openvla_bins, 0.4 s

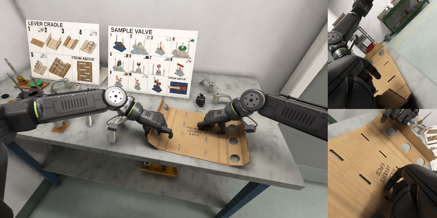R 179 92 584, 0 72 69, -97 -18 18, 28, tips 13 11 90, 13 67 91, 5 36 62, -8 34 55, -18 33 50. L -11 99 526, 33 74 59, -91 8 41, 40, tips 13 -4 98, 13 -75 99, 5 -37 62, -9 -34 55, -18 -33 50. Base. Camera 1349, 0 -73 -69

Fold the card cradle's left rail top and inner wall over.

128 128 128 128 128 128 98 128 128 128 128 129 128 128 128 128 128 128 128 128 128 128 130 125 125 128 128 128 124 128 128 128 128 128 128 128 128 128 128 128 128 128 128 128 128 128 128
